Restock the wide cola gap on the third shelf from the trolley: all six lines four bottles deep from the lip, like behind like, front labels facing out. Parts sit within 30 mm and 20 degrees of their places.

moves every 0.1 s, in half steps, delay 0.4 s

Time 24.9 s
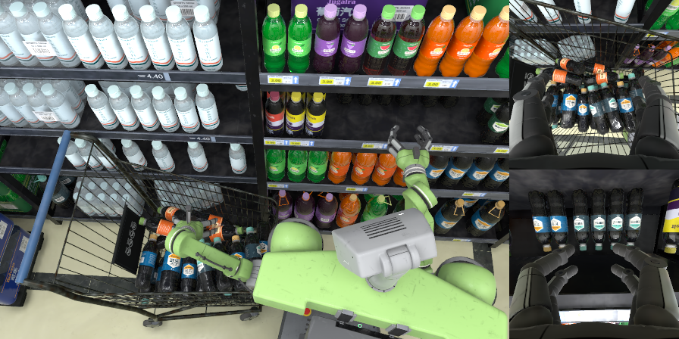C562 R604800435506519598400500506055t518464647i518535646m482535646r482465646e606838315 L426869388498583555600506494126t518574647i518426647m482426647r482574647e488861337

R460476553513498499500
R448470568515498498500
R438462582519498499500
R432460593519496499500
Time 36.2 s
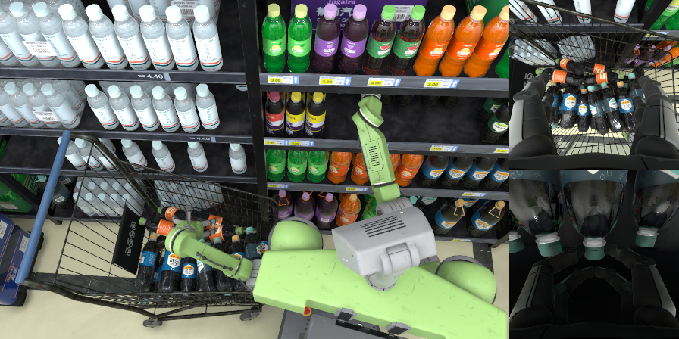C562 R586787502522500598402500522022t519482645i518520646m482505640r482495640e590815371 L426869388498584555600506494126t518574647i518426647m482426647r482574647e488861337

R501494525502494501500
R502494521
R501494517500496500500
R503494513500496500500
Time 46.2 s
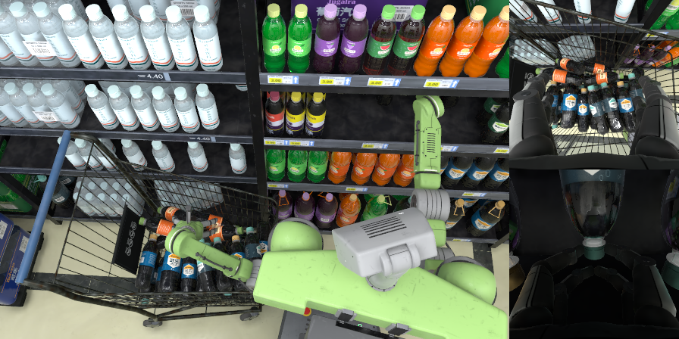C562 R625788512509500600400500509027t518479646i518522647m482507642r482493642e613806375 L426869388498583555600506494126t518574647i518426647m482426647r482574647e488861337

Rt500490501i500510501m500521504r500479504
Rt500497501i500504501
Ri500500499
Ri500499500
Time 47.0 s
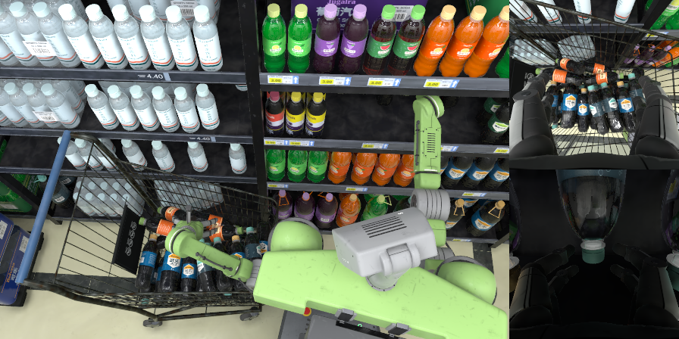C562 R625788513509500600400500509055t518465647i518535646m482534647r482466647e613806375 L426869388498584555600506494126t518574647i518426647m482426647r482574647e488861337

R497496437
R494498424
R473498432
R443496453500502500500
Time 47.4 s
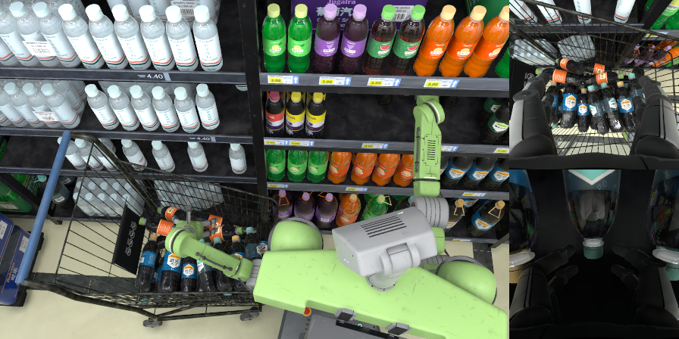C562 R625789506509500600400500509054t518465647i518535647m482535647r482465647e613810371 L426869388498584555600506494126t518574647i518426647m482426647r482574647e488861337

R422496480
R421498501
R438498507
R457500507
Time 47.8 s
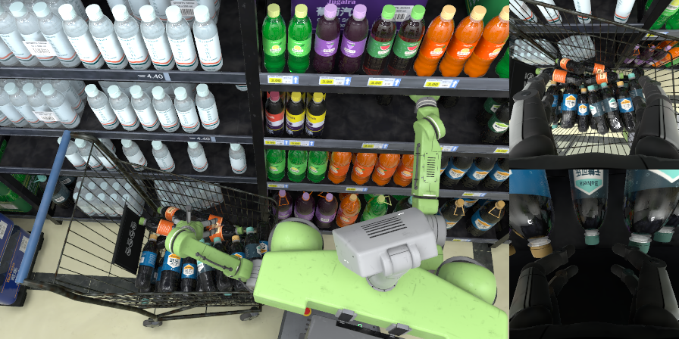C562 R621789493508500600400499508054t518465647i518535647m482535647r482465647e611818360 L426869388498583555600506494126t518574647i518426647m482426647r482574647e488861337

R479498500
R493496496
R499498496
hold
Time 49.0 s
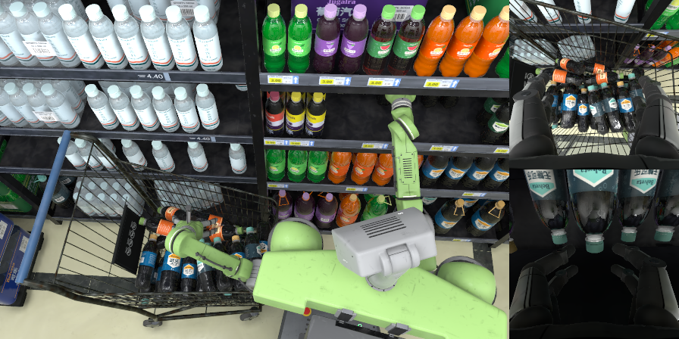C562 R603789493509500600400499509054t518465647i518535647m482535647r482465647e603819360 L426869388498584555600506494126t518574647i518426647m482426647r482574647e488861337

R503498526t500513500i500487500m500488500r500512500
R503498511t500513500i500487500m500488500r500512500
Rt500502500i500495500
Rt500513494i500481492m500483493r500516493
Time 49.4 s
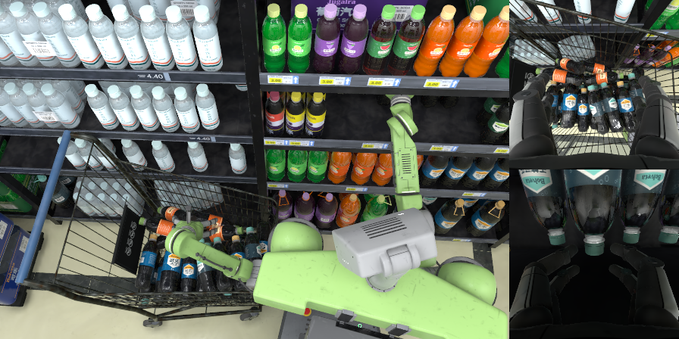C562 R603788499510500600400500510038t518473647i518528647m482528647r482472647e602816364 L426869388498584555600506494126t518574647i518426647m482426647r482574647e488861337

Rt500525486i500463479m500469482r500531482
Rt500535480i500453469m500462473r500538473
Rm500473481r500528481
Rt501535480i500452469m500472481r500529481
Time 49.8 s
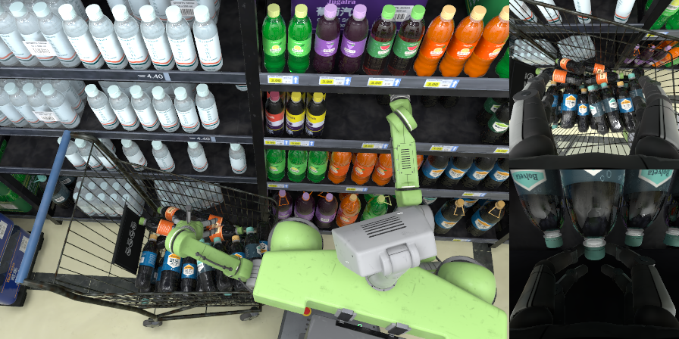C562 R603788500510500600400500510026t518480647i518521647m482514645r482486645e603815366 L426869388498583555600506494126t518574647i518426647m482426647r482574647e488861337

hold
hold
R503492497502500501500
R503488497
R502488499
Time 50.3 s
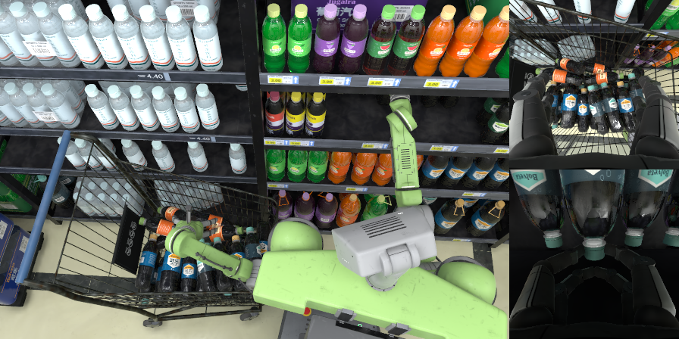C562 R603788501510500600400500510023t518482646i518520646m482505640r482495640e603815366 L426869388498584555600506494126t518574647i518426647m482426647r482574647e488861337

R501488502
R503488505
R504490509502498501500
R506492514
R507494519
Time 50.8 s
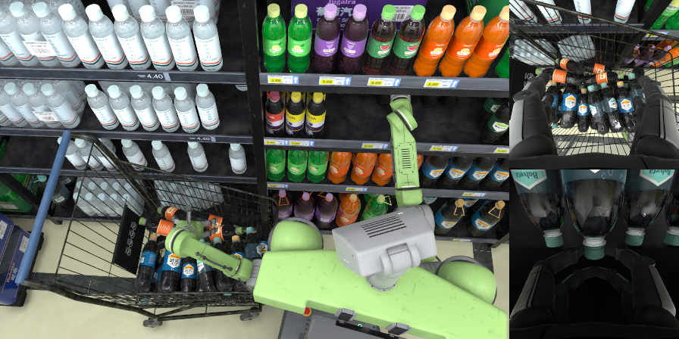C562 R604788501510500600400500510023t519482646i518520646m482505640r482496640e603815366 L426869388498584555600506494126t518574647i518426647m482426647r482574647e488861337

R508494523499498502500
R508496525499496502500
R506494522502496501500
R505494518502496501500t498535481i501452469
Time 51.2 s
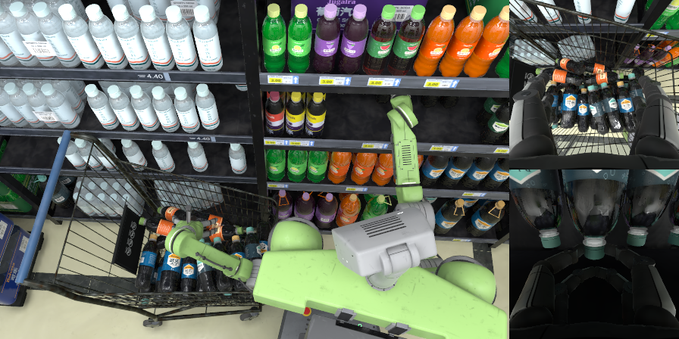C562 R604787504509499600400500509023t520482646i518520646m482505640r482496640e603812369 L426869388498584555600506494126t518574647i518426647m482426647r482574647e488861337

R504494514i501452469
R505494512500498500500i501452469
R504496507i501452468
R503496503i501452468
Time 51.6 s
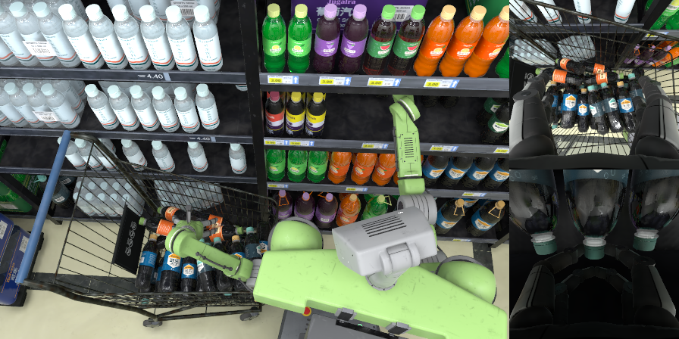C562 R605787511507500600400500507023t520482646i518520646m482505640r482496640e604808373 L426869388498584555600506494126t518574647i518426647m482426647r482574647e488861337

R502502499t501534481i501452469
R501506496i501452469
R501504496i501452469
Ri501452468
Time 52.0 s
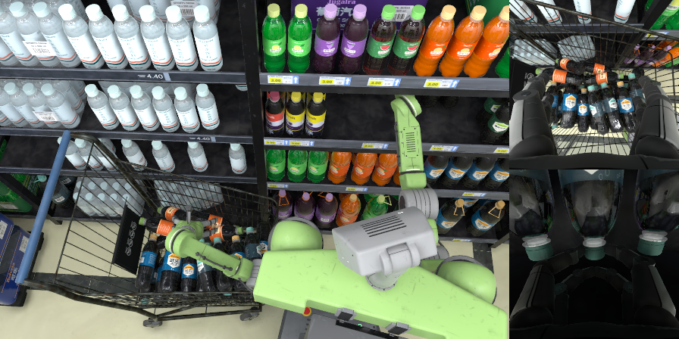C562 R606787514505500600400500505022t518482646i518520646m482505640r482496640e605805375 L426869388498584555600506494126t518574647i518426647m482426647r482574647e488861337

Ri501452468
Ri501452468
R503502497t500527487i501461479m500477486r500522486
Rt500510497i501485495m500492496r500508496
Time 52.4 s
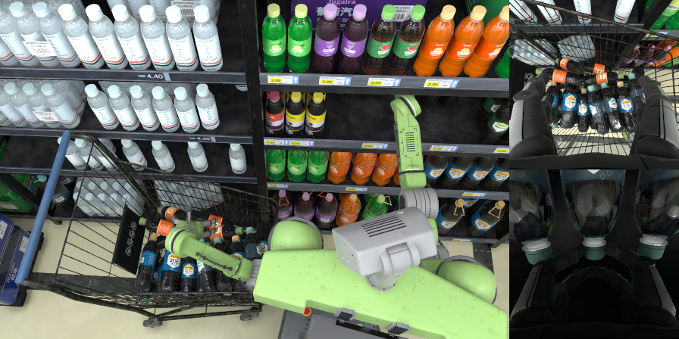C562 R606788514505500600400500505023t519482646i518520646m482505640r482496640e605806376 L426869388498584555600506494126t518574647i518426647m482426647r482574647e488861337

Rt500499500i500500501m500500501r500500501
Rt500499500i500501500m500501500r500499500
Rt500499499i500501499m500501499r500499499
Rt500499499i500501499m500501499r500499499
Rt500495499i500504499m500508501r500492501
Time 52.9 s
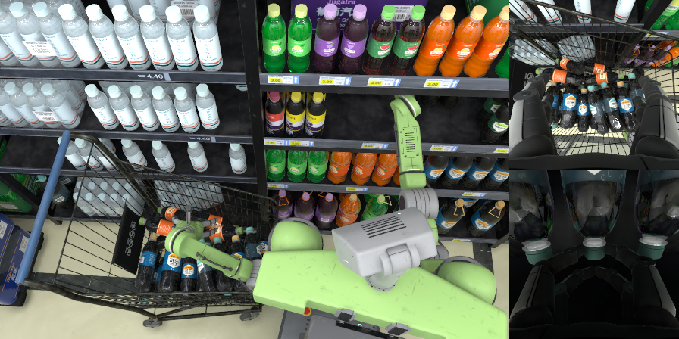C562 R606788514505499600400500505026t519480646i518522647m482507641r482495641e605806376 L426869388498583555600506494126t518574647i518426647m482426647r482574647e488861337

Rt500489501i500511500m500518504r500481504
Rt500487501i500516500m500523505r500476505
Ri500512500m500518504r500481504
R501496496i500503500m500511502r500488502
Ri500498500m500506501
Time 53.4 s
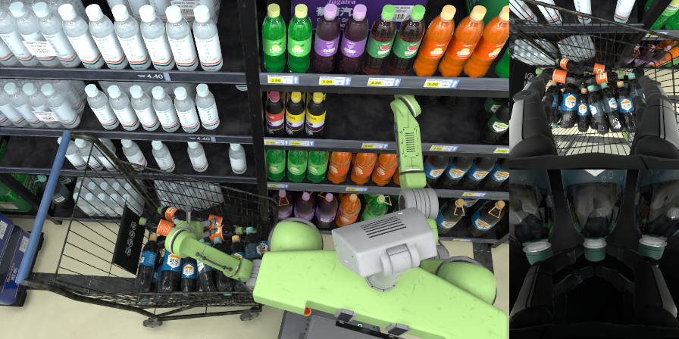C562 R606788514505500600400500505031t519477646i518525646m482510641r482491641e605806376 L426869388498584555600506494126t518574647i518426647m482426647r482574647e488861337

R500496492
R500498479
R500500463500498500500r500499500
R499502450
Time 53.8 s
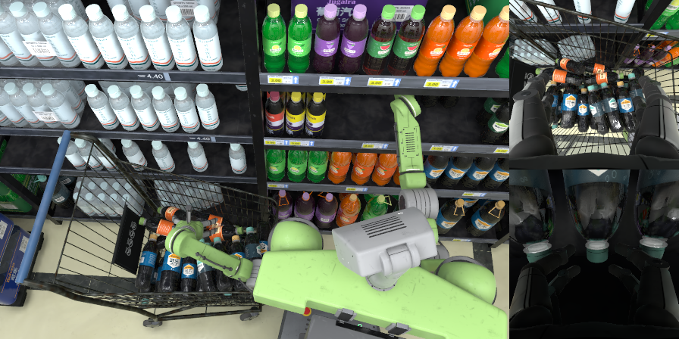C562 R606789514505500600400500505057t519465647i518538646m482533646r482467646e605806376 L426869388498584555600506494126t518574647i518426647m482426647r482574647e488861337

R500498440
R498498425
R503496414
R537498427500494500500
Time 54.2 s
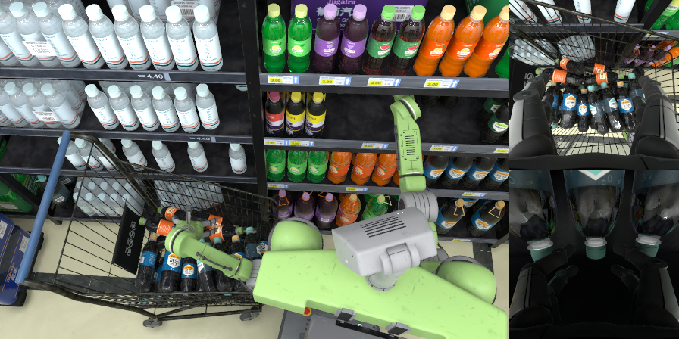C562 R605789510505500600400500505055t519465647i518536647m482535647r482465647e605809373 L426869388498584555600506494126t518574647i518426647m482426647r482574647e488861337

R580496452500488500500
R611498475500484500500
R624500489500482500500
R626500496500480500500
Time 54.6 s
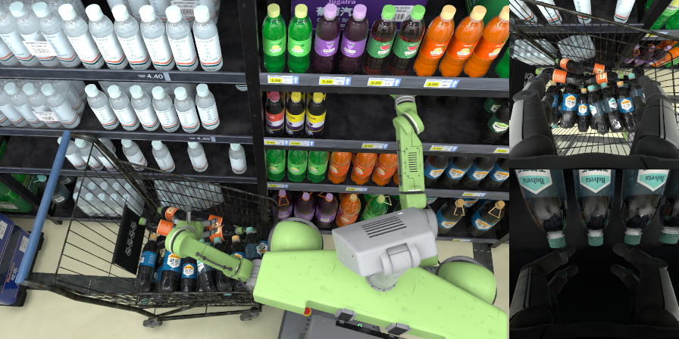C562 R605789496504500600400500504055t519465647i518536647m482535647r482465646e605817361 L426869388498584555600506494126t518574647i518426647m482426647r482574647e488861337

R624496495502480501500
R622494493502480501500
R620496494500482500500
R609496495500484500500
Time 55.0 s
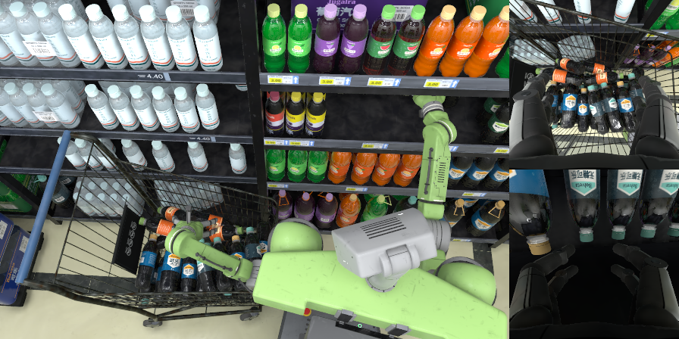C562 R628789489493501600400500493055t519465647i518536647m482535647r482465646e620819358 L426869388498583555600506494126t518574647i518426647m482426647r482574647e488861337

R595498495500486500500
R570498495500490500500
R547498495500494500500
R524498496
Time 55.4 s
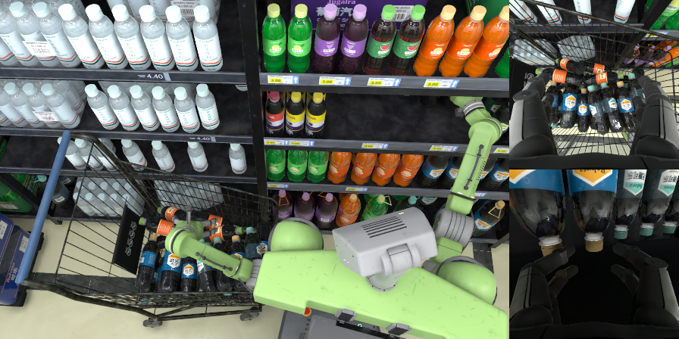C562 R650788489481500598402500481055t519465647i518536647m482535647r482465646e632816362 L426869388498583555600506494126t518574647i518426647m482426647r482574647e488861337

R509498496500498500500
hold
hold
hold
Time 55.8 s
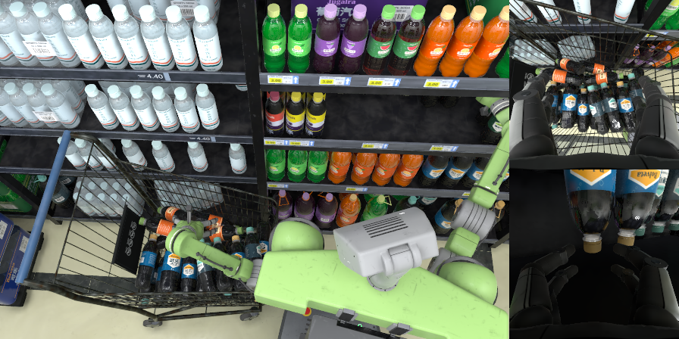C562 R666788489473500596404500473055t519465647i518536647m482535647r482465646e644810365 L426869388498583555600506494126t518574647i518426647m482426647r482574647e488861337

hold
hold
hold
R488496520t500503500i500497500m500497500r500503500
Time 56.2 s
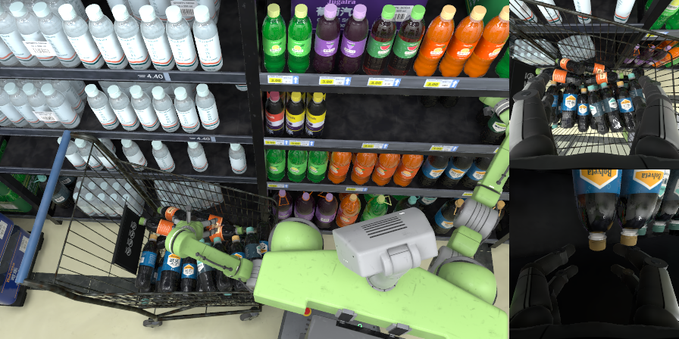C562 R667788489472500596404500472055t519465647i518536647m482535647r482465646e645809365 L426869388498583555600506494126t518574647i518426647m482426647r482574647e488861337

R479494540501502502500t500508500i500492500m500491500r500508500
R480496540t500512500i500488500m500488500r500512500
R489500526t500512500i500488500m500488500r500512500
R495498509t500512500i500488500m500487500r500512500
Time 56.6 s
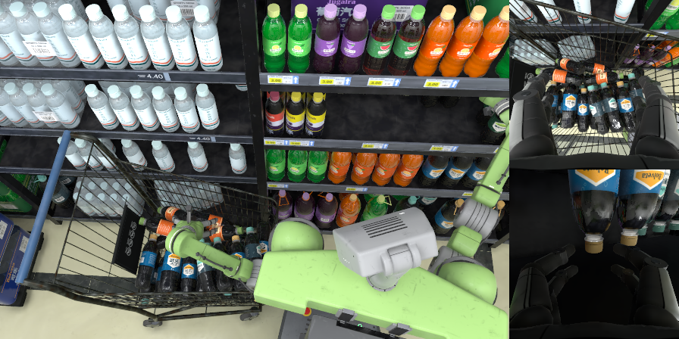C562 R667788489472500596404500472055t519465647i518536647m482535647r482465646e645809366 L426869388498583555600506494126t518574647i518426647m482426647r482574647e488861337

Rt500501500i500499500m500495500r500505500
Rt500508497i500487496m500487496r500512496
Rt500521490i500469485m500472485r500528486
R501498498t500532482i500456473m500460473r500540474
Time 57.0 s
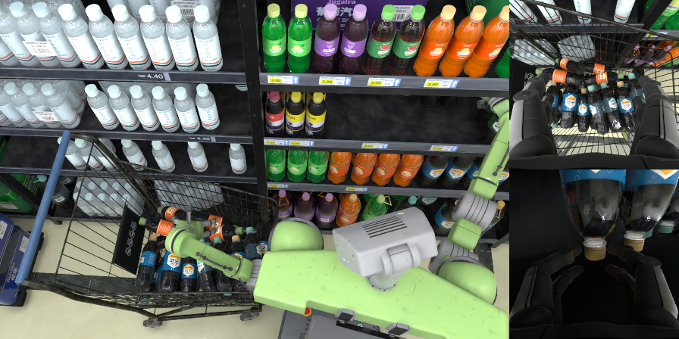C562 R663788496473499596404499473033t519476647i518525647m482524647r482476647e644806370 L426869388498584555600506494126t518574647i518426647m482426647r482574647e488861337

Rt500533481i500456471
Rt500534481i500454471m500470479r500530479
Rt500533482r500530480
hold
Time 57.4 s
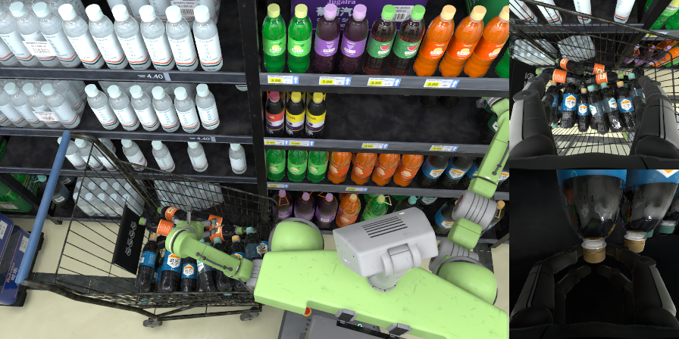C562 R663788497473500596404499473022t519481646i518520646m482505641r482494641e643805370 L426869388498583555600506494126t518574647i518426647m482426647r482574647e488861337

hold
R501498498t500518493i500474489m500484491r500516491
R499498502t499500500i500499500m500499500r500501500
Rt500499500i500501500m500501500r500499500
R501498496t500499500i500501500r500499500
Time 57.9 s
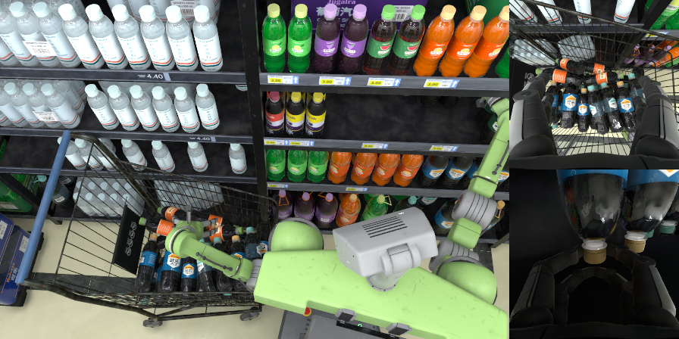C562 R663788497473499596404500473021t519483645i518520645m482504641r482495641e643805370 L426869388498583555600506494126t518574647i518426647m482426647r482574647e488861337

R503498488t500499499i500501499m500501499r500499499
R504498485t500498499m500502499r500498499
R504498487t500491500i500508500m500515503r500485503
Rt500490501i500511500m500518504r500482504
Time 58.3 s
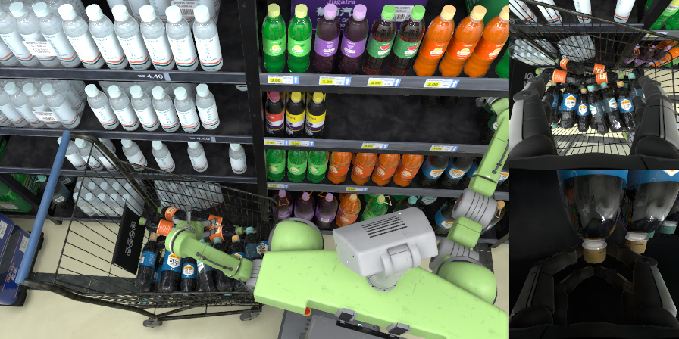C562 R663788498473500596404499473027t519480646i518523646m482507642r482493642e643805371 L426869388498584555600506494126t518574647i518426647m482426647r482574647e488861337

Rt500494501i500508501m500517504r500484504
R499500496i500502501m500511503r500490503
Ri500498501
Rm500503501r500497501
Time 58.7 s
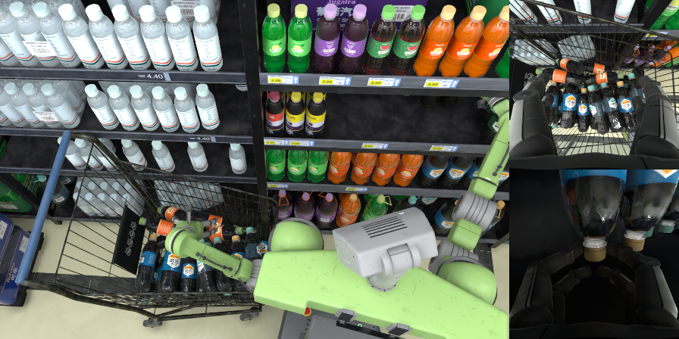C562 R664788496473500596404499473041t519472646i518529646m482518644r482481644e644806370 L426869388498583555600506494126t518574647i518426647m482426647r482574647e488861337

Rr500498500
Rm500501500
hold
R501498498
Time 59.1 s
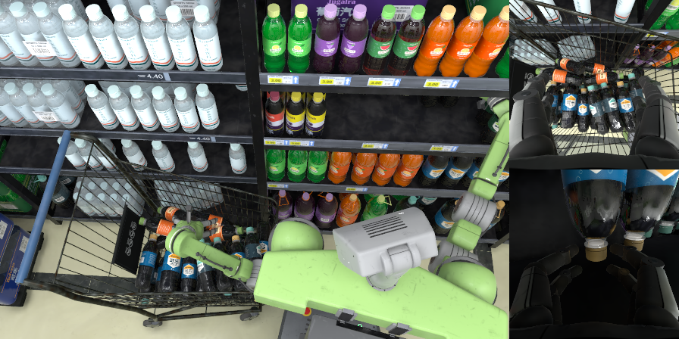C562 R663788495473500596404499473044t519470646i518530647m482529646r482472647e643806370 L426869388498584555600506494126t518574647i518426647m482426647r482574647e488861337

hold
hold
hold
hold
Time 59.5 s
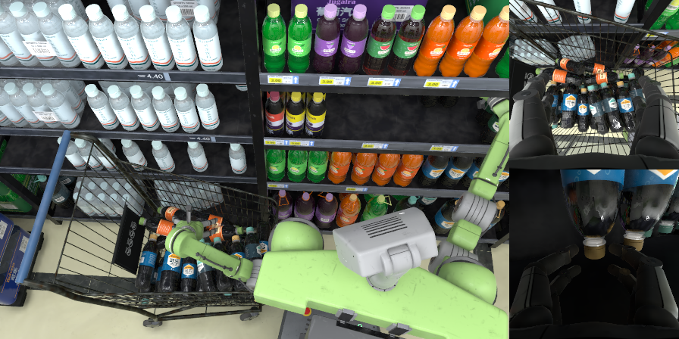C562 R664788495473500596404499473044t519470646i518530647m482529647r482470647e643806370 L426869388498583555600506494126t518574647i518426647m482426647r482574647e488861337

hold
hold
hold
hold
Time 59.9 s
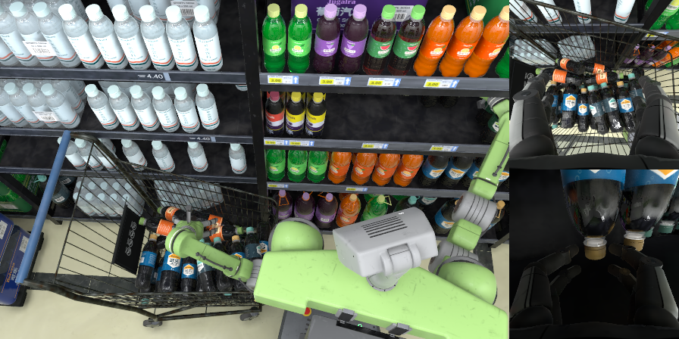C562 R663788496473500596404499473044t519470646i518530647m482530647r482470647e643806370 L426869388498583555600506494126t518574647i518426647m482426647r482574647e488861337

hold
hold
hold
hold
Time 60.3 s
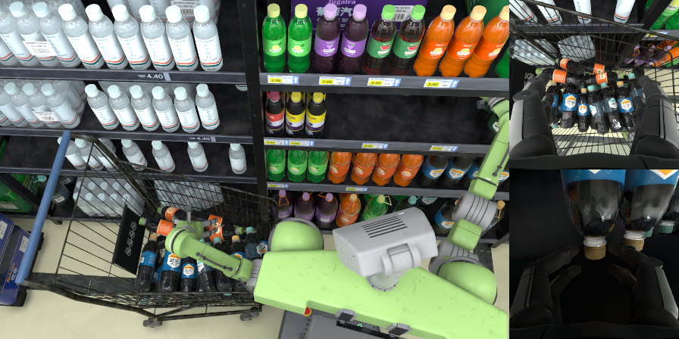C562 R663788496473500596404499473044t519470646i518530647m482530647r482470647e643806370 L426869388498584555600506494126t518574647i518426647m482426647r482574647e488861337

hold
R502498486t500504501i500495500m500496500r500505500e500498494
R502496478499498498500t500509501i500489500m500490500r500510500
R501496488t500512500i500488500m500488500r500512500
R498498506t500512500i500488500m500488500r500512500
R497498510t500506498i500493498m500493498r500507498
Rt500505497i500491496m500494497r500507497
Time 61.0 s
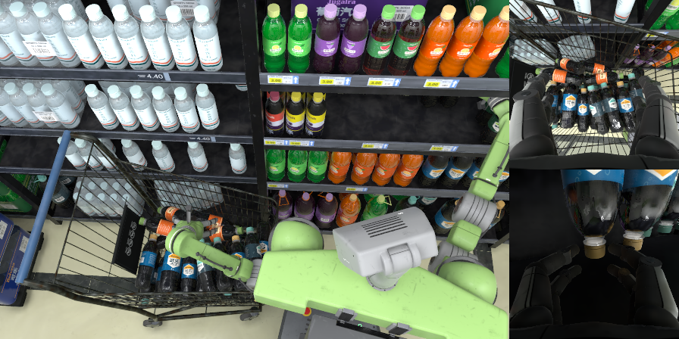C562 R664788494472500596404500472035t519474647i518525647m482526647r482474647e643806368 L426869388498584555600506494126t518574647i518426647m482426647r482574647e488861337

Rt500508497i500487495m500492497r500508497
Ri500489497m500494499
hold
Rm500499500r500501500
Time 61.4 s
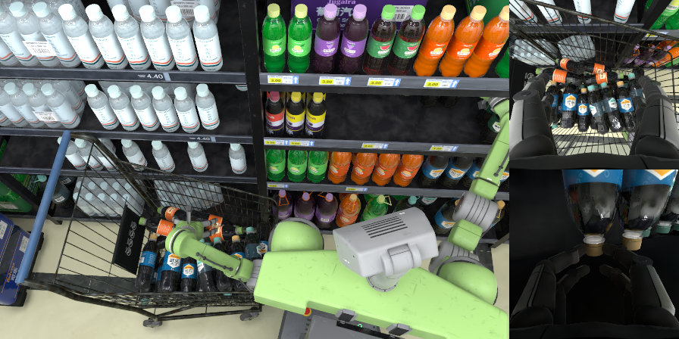C562 R663788495472500596404500472020t518482646i518518647m482514645r482486645e644805369 L426869388498584555600506494126t518574647i518426647m482426647r482574647e488861337

hold
Ri500489496
hold
hold
R498494499
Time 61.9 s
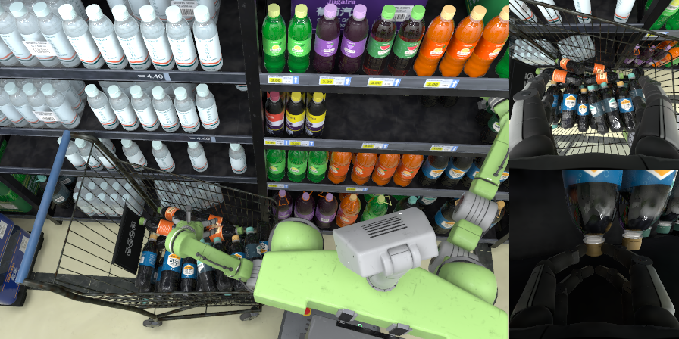C562 R663788495472501596404500472019t518483647i518518647m482508644r482492644e644805369 L426869388498583555600506494126t518574647i518426647m482426647r482574647e488861337

R500490500502502501500
R499492502502504501500
R501492504502504501500
R500492508502506501500
R501494511500508500500
R502494515500510500500
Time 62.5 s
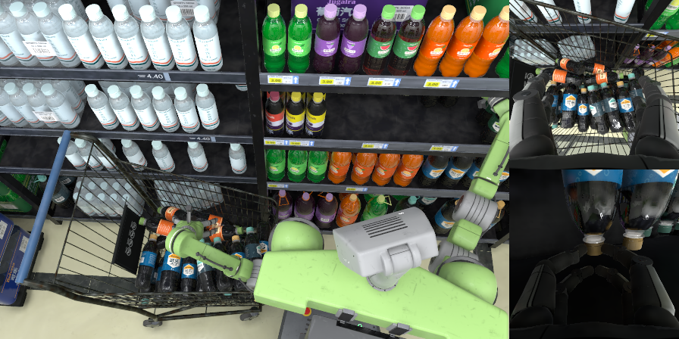C562 R663787495473500596404500473019t519483647i518518647m482508644r482492644e643805369 L426869388498584555600506494126t518574647i518426647m482426647r482574647e488861337

R503496519500514500500
R501496525502516501500
R500494529502518501500
R503496528500516500500
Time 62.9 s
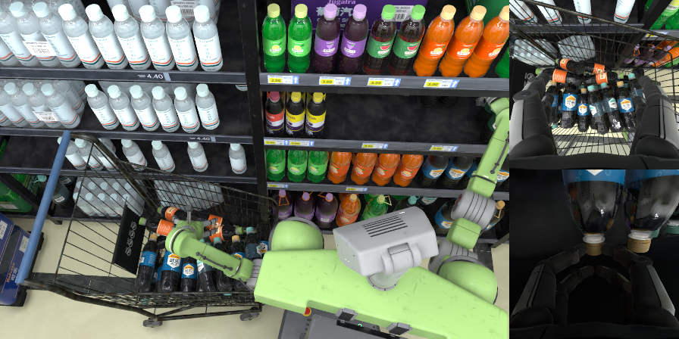C562 R664787498477500597403500477019t519483647i518517647m482508644r482492644e642804370 L426869388498584555600506494126t518574647i518426647m482426647r482574647e488861337

R502496523500514500500
R503496518500514500500
R503494513500512500500
R502494509500508500500
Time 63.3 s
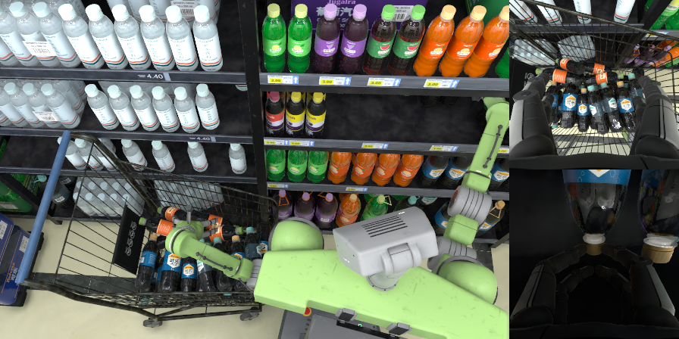C562 R664787505488500599401500488018t519483647i518517647m482508644r482492644e640803373 L426869388498584555600506494126t518574647i518426647m482426647r482574647e488861337

R501496504
R500502500502504501500
R501508498
R499508496
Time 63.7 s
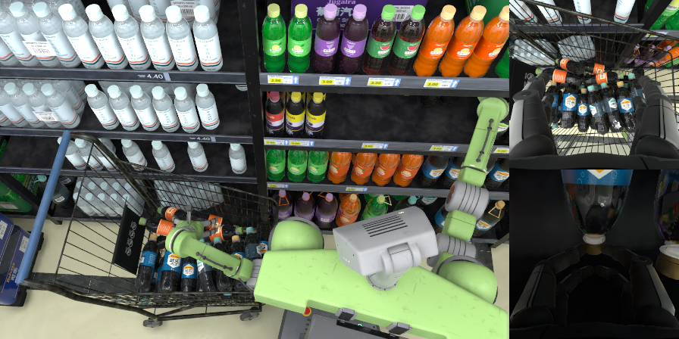C562 R665787509497500600400500497018t519483647i518517647m482508644r482492644e637799376 L426869388498584555600506494126t518574647i518426647m482426647r482574647e488861337

hold
hold
R502506499
hold
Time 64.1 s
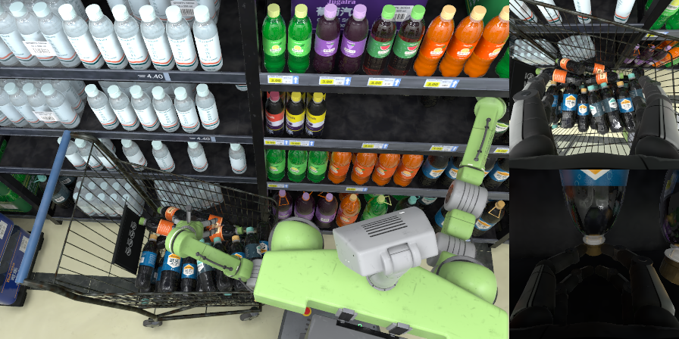C562 R665787510499499600400500499018t519483647i518517647m482508644r482492644e637800376 L426869388498583555600506494126t518574647i518426647m482426647r482574647e488861337

hold
R501498496500500500500
hold
hold
